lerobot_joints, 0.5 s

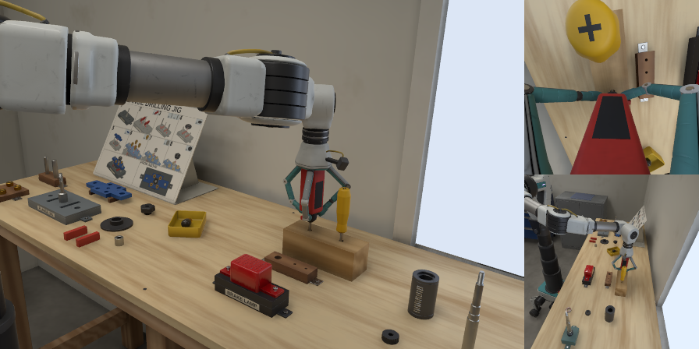R joints 83 19 -98 68 87 -78 -105, 694 -96 85, 0 0 -100, -90 43 0, 33, tips 0 -22 168, 20 11 168, -20 11 168. Torso joints 476. Base. Camera -68 -851 567, 60 74 -32, 78 -62 2
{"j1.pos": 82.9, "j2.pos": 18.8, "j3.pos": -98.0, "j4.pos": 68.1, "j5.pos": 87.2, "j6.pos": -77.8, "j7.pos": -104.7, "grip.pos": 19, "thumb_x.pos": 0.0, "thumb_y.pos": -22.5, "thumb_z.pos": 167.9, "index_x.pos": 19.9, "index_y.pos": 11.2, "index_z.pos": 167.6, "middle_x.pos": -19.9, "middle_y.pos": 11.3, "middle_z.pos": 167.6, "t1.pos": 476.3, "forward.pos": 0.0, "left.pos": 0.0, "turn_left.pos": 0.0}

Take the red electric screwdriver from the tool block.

{"j1.pos": 83.0, "j2.pos": 19.0, "j3.pos": -98.0, "j4.pos": 68.6, "j5.pos": 87.1, "j6.pos": -77.8, "j7.pos": -104.4, "grip.pos": 7, "thumb_x.pos": 0.0, "thumb_y.pos": -9.3, "thumb_z.pos": 161.3, "index_x.pos": 4.1, "index_y.pos": 2.5, "index_z.pos": 159.7, "middle_x.pos": -5.3, "middle_y.pos": 3.1, "middle_z.pos": 160.2, "t1.pos": 476.3, "forward.pos": 0.1, "left.pos": -0.1, "turn_left.pos": 0.0}
